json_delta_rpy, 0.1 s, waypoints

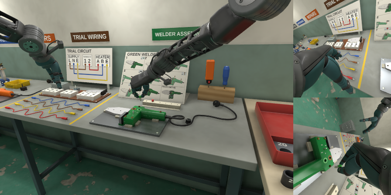R 200 -47 111, 53 -1 -85, 4 100 2, 2, tips 15 35 125, 16 58 126, 6 45 66, -10 42 58. L 222 300 194, 5 -14 -99, -97 -25 -1, 96, tips 15 12 123, 21 -106 124, 4 -106 125, -13 -107 122. Base. Camera -571 6 399, 93 -10 -36, -13 -99 -4

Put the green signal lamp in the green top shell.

{"right": {"position": {"x": -26.8, "y": 9.2, "z": -27.8}, "rotation": {"roll": 0.6, "pitch": 0.0, "yaw": 3.0}, "grip": 0.00, "thumb": {"thumb_x": 1.0, "thumb_y": 6.1, "thumb_z": -1.5}, "index": {"index_x": 0.6, "index_y": -6.2, "index_z": -1.7}, "middle": {"middle_x": 0.0, "middle_y": -1.1, "middle_z": 1.1}, "ring": {"ring_x": 0.0, "ring_y": -1.0, "ring_z": 1.0}}, "left": {"position": {"x": 0.2, "y": 0.2, "z": 0.7}, "rotation": {"roll": 0.0, "pitch": -0.1, "yaw": 0.0}}, "base": {"forward": -0.2, "left": -0.2, "turn_left": 0.0}}
